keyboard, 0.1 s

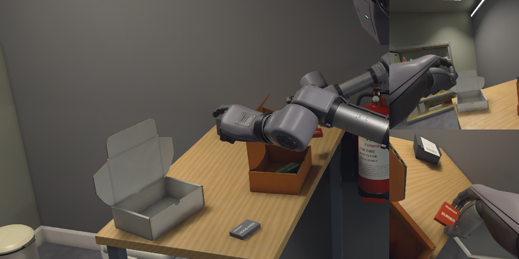R 320 717 1865, 1 100 1, 7 -1 100, 46, tips 15 14 124, 23 76 126, 5 76 125, -13 75 121, -33 72 109. L 45 463 1237, -20 68 71, 75 57 -33, 0, tips 32 -78 94, 27 -111 121, 5 -40 64, -11 -37 59, -27 -36 54. Base. Camera 1665, -4 34 94, 99 11 0

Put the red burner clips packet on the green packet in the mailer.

R> a4 r4 s18 q4 x15
